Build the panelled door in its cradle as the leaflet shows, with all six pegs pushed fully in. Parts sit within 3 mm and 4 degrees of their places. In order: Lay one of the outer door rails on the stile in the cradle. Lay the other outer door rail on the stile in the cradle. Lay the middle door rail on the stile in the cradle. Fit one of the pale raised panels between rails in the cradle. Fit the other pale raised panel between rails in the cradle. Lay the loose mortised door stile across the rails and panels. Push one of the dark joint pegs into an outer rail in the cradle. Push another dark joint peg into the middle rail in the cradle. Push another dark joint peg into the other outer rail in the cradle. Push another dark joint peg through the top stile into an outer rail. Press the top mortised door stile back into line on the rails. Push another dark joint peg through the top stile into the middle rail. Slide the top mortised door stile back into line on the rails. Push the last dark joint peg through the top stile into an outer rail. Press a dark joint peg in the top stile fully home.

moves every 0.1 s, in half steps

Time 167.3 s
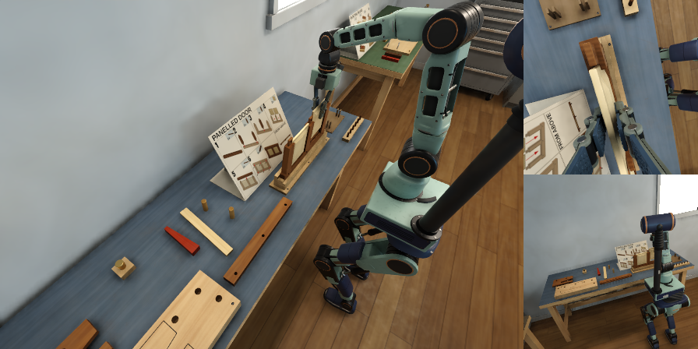C548 R560650476501600498583498444015e609550413

R501544499
R501532499
R501522499
R501516499
hold
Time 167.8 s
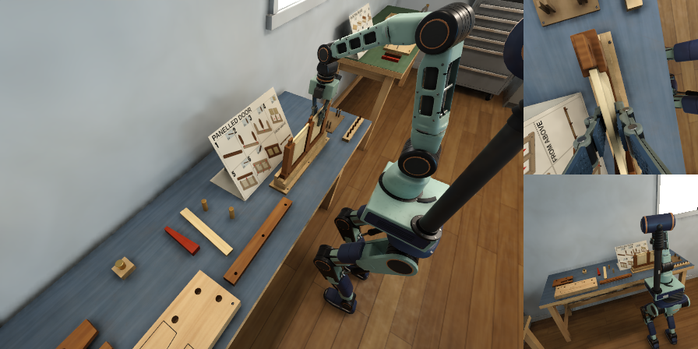C548 R560660476501600498583498444015e607551414

R501506499
hold
hold
R501506499499500499517
hold
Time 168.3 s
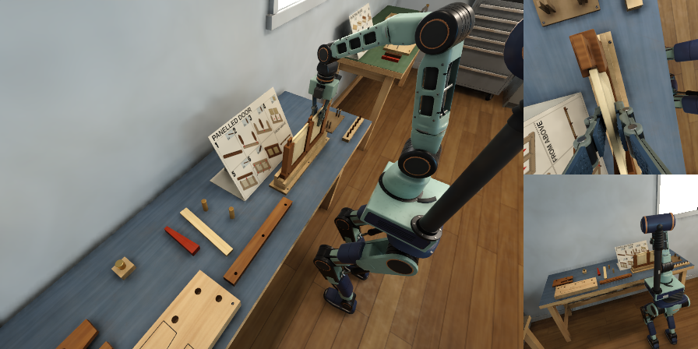C548 R560660476501600498583499444015e607551414

hold
hold
hold
hold
R500486500
